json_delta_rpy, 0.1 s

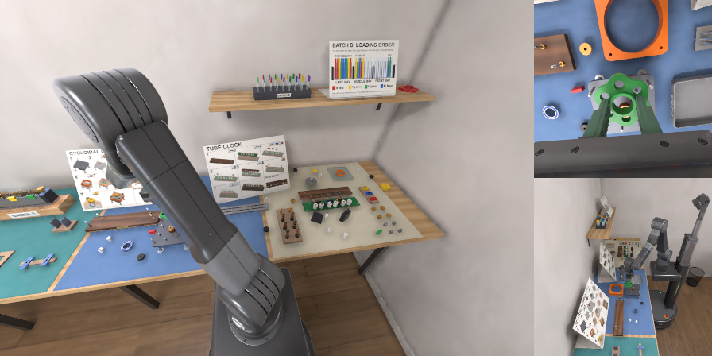R 435 319 144, 0 0 -100, -5 -100 0, 34. Base. Head -9 41. Camera -86 -11 723, 74 -11 -66, -15 -99 0

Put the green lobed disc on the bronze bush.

{"arm": {"position": {"x": -13.2, "y": 1.1, "z": -0.8}, "rotation": {"roll": 0.0, "pitch": -0.1, "yaw": -0.5}, "grip": 0.00}}
